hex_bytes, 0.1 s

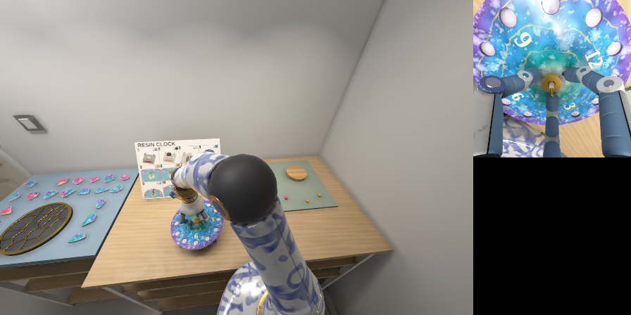R -167 619 346, 0 100 1, 81 -1 58, 37, tips 0 -26 147, 23 13 147, -23 13 147. Base. Camera 705, 0 64 77, 100 0 0

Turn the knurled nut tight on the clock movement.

8057FE80280B7F95F1BE8800800800800800800800800800800800800
